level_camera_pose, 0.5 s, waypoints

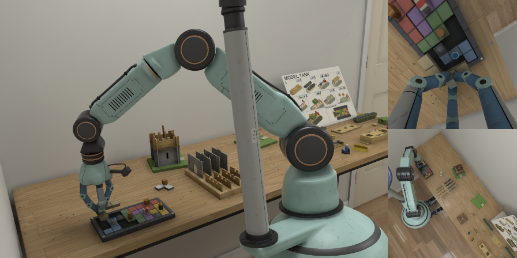R -303 535 941, -2 100 4, -55 2 -83, 9, tips 0 -14 146, 11 6 146, -10 6 146. Base. Camera 607, -2 31 95, 100 5 0
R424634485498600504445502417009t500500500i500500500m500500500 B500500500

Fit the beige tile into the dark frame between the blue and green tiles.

R424640486498600503445501417000t500502499i494498497m507497497
